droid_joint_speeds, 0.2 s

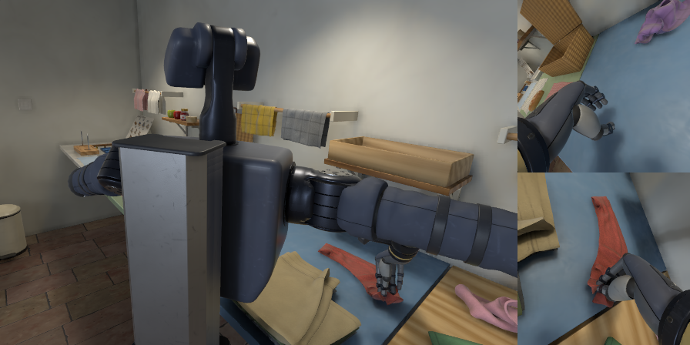R joints 84 111 -112 137 57 -47 26, 290 -396 46, -20 -6 -98, 97 15 -20, 0, tips 14 41 125, 21 51 126, 2 48 126, -12 47 121, -28 49 109. L joints 50 61 -59 124 36 -78 65, 508 253 98, 4 1 -100, -99 -11 -5, 38, tips 15 -20 124, 21 -73 125, 4 -73 125, -13 -74 121, -28 -76 109. Torso joints 667. Base. Camera -454 -217 556, 93 24 -27, 27 -96 5

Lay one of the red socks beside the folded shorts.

[0.01, -0.51, 0.31, -0.18, 0.41, -0.71, 0.04, 1.00, 0.000, 0.000, 0.000, 0.000, 0.000, 0.000, 0.000, 0.000, 0.000, 0.000, 0.000, 0.000, 0.000, 0.000, 0.000, 0.00, 0.00, 0.00, 0.01, 0.00, 0.00, 0.00, 0.60, 0.000, 0.000, 0.000, 0.000, 0.000, 0.000, 0.000, 0.000, 0.000, 0.000, 0.000, 0.000, 0.000, 0.000, 0.000, 0.000, 0.000, 0.000, 0.00]
